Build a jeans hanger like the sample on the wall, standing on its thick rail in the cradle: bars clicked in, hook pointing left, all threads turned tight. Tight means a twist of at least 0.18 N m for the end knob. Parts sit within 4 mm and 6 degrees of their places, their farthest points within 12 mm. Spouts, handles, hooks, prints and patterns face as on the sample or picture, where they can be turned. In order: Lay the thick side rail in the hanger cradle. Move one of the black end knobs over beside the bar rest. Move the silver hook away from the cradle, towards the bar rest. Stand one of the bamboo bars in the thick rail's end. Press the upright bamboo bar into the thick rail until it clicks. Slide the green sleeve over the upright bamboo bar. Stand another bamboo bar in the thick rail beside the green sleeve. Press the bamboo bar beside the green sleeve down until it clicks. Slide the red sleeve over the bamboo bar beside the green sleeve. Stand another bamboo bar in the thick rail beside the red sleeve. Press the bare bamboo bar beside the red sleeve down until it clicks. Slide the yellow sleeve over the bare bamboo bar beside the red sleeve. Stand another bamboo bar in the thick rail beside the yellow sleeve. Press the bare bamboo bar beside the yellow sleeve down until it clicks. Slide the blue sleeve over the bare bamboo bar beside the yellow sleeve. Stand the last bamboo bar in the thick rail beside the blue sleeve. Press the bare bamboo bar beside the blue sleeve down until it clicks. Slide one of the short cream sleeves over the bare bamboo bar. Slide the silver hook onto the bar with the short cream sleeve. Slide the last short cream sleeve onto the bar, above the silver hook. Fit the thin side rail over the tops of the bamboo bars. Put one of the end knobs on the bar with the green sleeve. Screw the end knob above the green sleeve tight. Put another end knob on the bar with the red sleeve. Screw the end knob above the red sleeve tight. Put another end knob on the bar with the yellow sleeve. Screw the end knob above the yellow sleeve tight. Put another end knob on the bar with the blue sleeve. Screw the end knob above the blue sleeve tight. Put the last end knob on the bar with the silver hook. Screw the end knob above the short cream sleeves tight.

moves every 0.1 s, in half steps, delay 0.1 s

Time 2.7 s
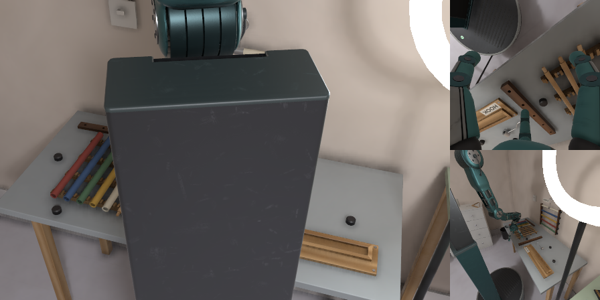C540 R480740465500600500486500599148t500416653i573542653m427542653e490656423

hold
B500500505
B500500518
B500500536
B500500552
R497500499 B500500564
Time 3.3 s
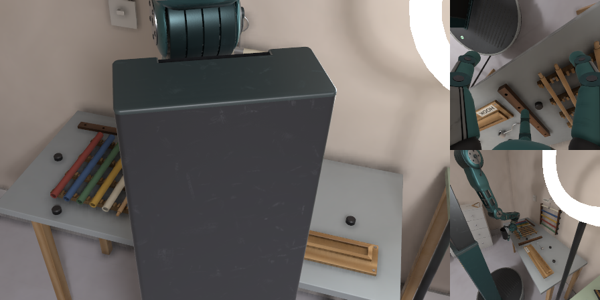C540 R473740463500600500478500598148t500416653i573542653m427542653e487656423

B500500570
B500500572
B500500567
B500500559
B500500545
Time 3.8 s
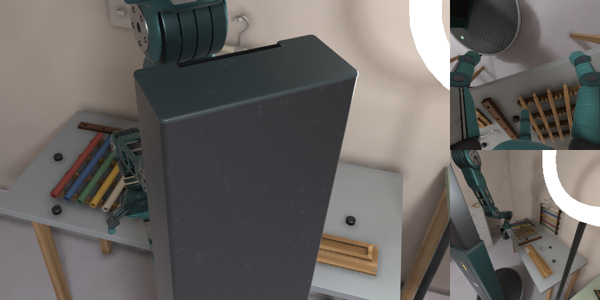C540 R455740455500600500455500589148t500416653i573542653m427542653e478656419

B500500528
B502500510
R503500501 B509500501
B521500498
B535500499
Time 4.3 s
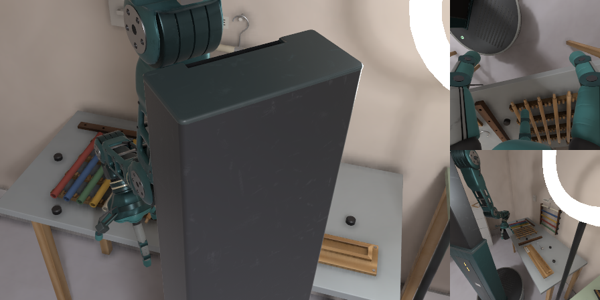C540 R451740454500600500451500587148t500416653i573542653m427542653e476656419

B548500500
B558500501
B563500501
B566500501
B565500501
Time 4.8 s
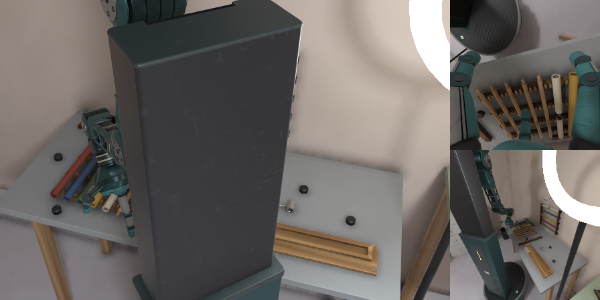C540 R437740479500600500451500587148t500416653i573542653m427542653e464656440

B561500501
B553500501
B544500501
R501498497 B531500500
B517500500
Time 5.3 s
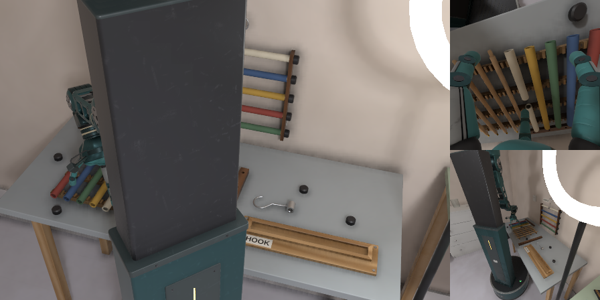C540 R423741503500600500450500587148t500416653i573542653m427542653e449656466

B505500499
B500500495
B499500488
B500500480
B500500474
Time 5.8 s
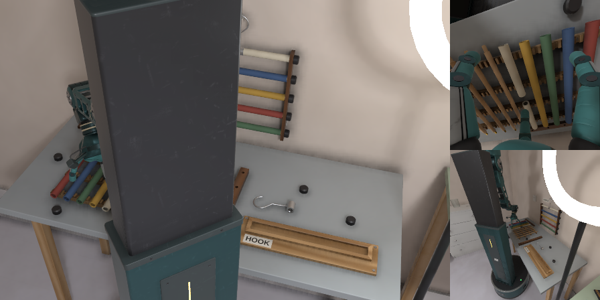C540 R424740505500600500453500588148t500416653i573542653m427542653e448656470

B500500468
R501500502 B500500462
B500500456
B500500451
B500500446
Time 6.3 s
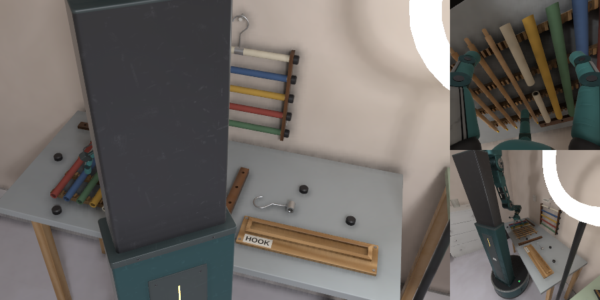C540 R434740511500600500466500594148t500416653i573542653m427542653e453656473

B500500441
B500500436
B500500431
R502500499 B500500427
B500500423
